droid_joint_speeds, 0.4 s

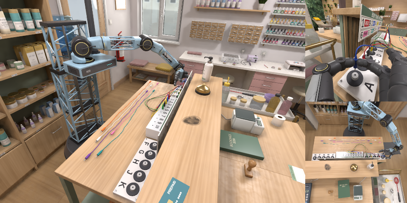R joints -58 85 5 45 -77 100 -137, 684 563 84, 67 -73 -14, -74 -67 1, 4, tips 0 -15 158, 30 95 176, 0 11 160, -30 95 176. Torso joints 591. Camera 1168 -727 682, -46 72 -52, 83 56 4

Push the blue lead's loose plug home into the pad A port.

[-0.02, 0.08, -0.01, -0.10, 0.00, 0.02, -0.02, 1.00, 0.000, 0.014, -0.010, 0.000, 0.000, 0.001, 0.000, -0.021, -0.016, 0.000, -0.002, 0.003, 0.000]
